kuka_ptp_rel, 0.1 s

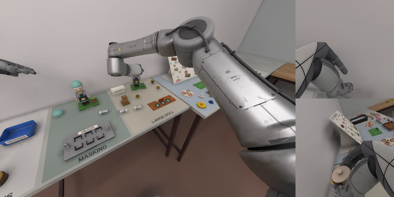R joints 112 21 -103 65 -119 84 -10, 808 1 172, 80 13 -58, 16 -99 0, 41, tips 14 21 134, 26 78 135, 7 78 135, -11 47 60. L joints 67 109 -68 120 57 -29 123, 650 468 270, 58 -59 -57, -71 -70 1, 12, tips 15 -31 134, 17 -71 136, 7 -47 80, -10 -44 71. Torso joints 553. Base. Camera 140 -8 464, 77 -10 -62, -13 -99 0

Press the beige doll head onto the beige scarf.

R: PTP_REL {A1 -0.55, A2 -1.06, A3 -0.22, A4 -2.78, A5 0.26, A6 1.11, A7 -0.01}
R: GRIP(26.2)
L: GRIP(12.5)
